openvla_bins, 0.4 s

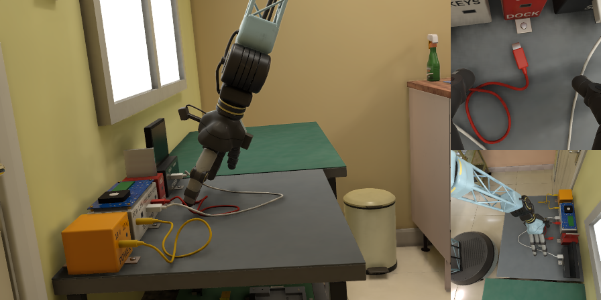R -51 74 1065, -33 85 41, 29 -32 90, 120, tips 0 -75 177, 30 119 162, 0 68 178, -30 125 157. Camera 1126, -10 -98 -20

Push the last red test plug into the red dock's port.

128 130 130 126 108 124 155 128 135 127 128 128 128 128 117 128 128 128 128
